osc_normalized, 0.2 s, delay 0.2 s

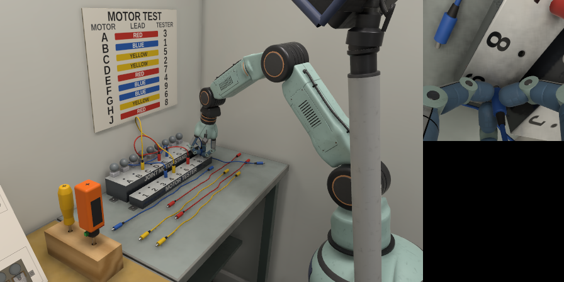R 559 -175 43, 21 -7 -98, 98 1 21, 7, tips 0 -8 141, 11 8 131, -12 1 131. Base. Camera -106 853 587, 48 -79 -37, -85 -53 3

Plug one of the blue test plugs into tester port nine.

[0.000, 0.000, 0.000, 0.000, 0.000, 0.000, 1.00, 0.000, 0.000, 0.000, 0.000, 0.000, 0.000, -0.005, 0.004, 0.007, 0.000, 0.000, 0.000]
